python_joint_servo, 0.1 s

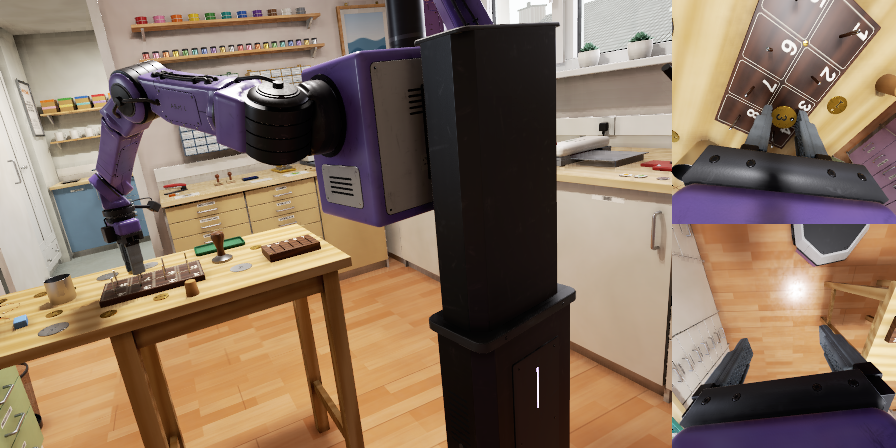R joints 170 -20 -35 127 45 -69 -29, 353 -380 266, 0 0 -100, 0 100 0, 94. L joints 115 26 3 59 1 -65 106, 598 448 63, 0 0 -100, -98 -20 0, 34. Torso joints 741. Base. Camera -514 511 366, 84 -48 -26, -53 -84 -14
right.servo_j([2.961, -0.343, -0.619, 2.215, 0.784, -1.203, -0.514])
right.gripper.move(0.094)
left.servo_j([2.012, 0.460, 0.050, 1.035, 0.016, -1.126, 1.846])
left.gripper.move(0.034)
torso.move(0.741)
base.move(0.000, 0.000, 0.000)

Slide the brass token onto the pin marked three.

left.servo_j([1.996, 0.459, 0.052, 1.029, 0.016, -1.116, 1.841])
left.gripper.move(0.024)
